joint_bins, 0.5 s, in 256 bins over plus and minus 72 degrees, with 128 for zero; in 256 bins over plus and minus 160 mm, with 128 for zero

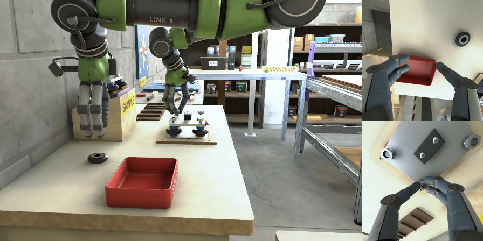R joints -20 33 43 -29 -103 -47, 580 -96 71, 0 1 -100, 39 92 1, 8, tips 0 -12 144, 12 12 146, -12 14 146. L joints 25 18 77 40 -96 90, 558 368 131, 0 0 -100, 37 -93 0, 54, tips 0 36 145, 12 -35 146, -12 -35 146. Torso joints 829. Base. Camera 176 871 291, 36 -90 -24, -93 -37 0

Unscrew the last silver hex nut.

127 105 164 120 181 39 0 128 127 128 128 128 128 128 127 127 128 128 128 128 128 128 109 128 128 128 128 128 128 128 128 128 128 128 128 128
